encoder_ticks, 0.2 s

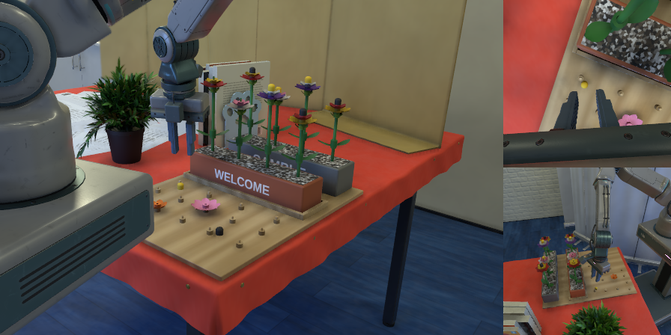R joints -141 -59 -122 117 -80 45 57, 533 48 105, 14 3 -99, 20 -98 0, 24. Torso joints 563. Base. Camera -351 -485 442, 86 37 -34, 40 -91 4
441,1379,655,3384,1132,2558,2701,24,563,0,0,2048

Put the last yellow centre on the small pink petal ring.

434,1314,638,3388,1020,2555,2744,24,563,0,0,2048
